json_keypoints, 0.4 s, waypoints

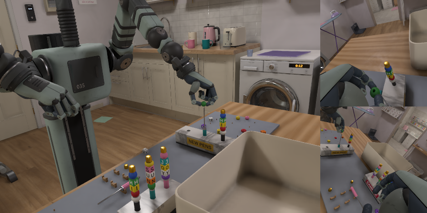R 470 -274 221, -14 32 -94, 91 42 0, 14, tips 14 21 90, 14 57 92, 5 37 62, -8 34 55. L 596 109 150, 23 -36 -91, -70 -70 10, 6, tips 15 -25 90, 15 -50 92, 5 -38 54, -8 -35 49. Base. Camera 1002 -510 410, -66 68 -32, 74 67 -8
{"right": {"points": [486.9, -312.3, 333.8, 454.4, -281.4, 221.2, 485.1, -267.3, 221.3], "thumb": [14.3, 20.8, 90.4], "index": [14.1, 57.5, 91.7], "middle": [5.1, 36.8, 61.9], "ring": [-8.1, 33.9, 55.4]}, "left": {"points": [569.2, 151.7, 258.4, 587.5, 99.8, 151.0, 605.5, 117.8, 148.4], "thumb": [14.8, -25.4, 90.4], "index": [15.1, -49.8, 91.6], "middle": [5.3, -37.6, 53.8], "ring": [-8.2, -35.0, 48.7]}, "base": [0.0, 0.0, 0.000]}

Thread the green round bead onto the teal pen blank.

{"right": {"points": [487.0, -312.0, 333.6, 454.4, -281.1, 221.1, 485.2, -267.0, 221.1], "thumb": [14.7, 21.5, 90.6], "index": [14.3, 56.7, 90.8], "middle": [5.1, 37.1, 62.6], "ring": [-8.1, 34.1, 54.9]}, "left": {"points": [573.3, 148.1, 240.6, 592.8, 98.0, 132.8, 606.9, 112.1, 130.7], "thumb": [15.0, -30.2, 88.6], "index": [15.5, -45.8, 90.1], "middle": [5.3, -37.2, 54.0], "ring": [-8.2, -35.1, 48.6]}, "base": [0.0, 0.1, 0.000]}
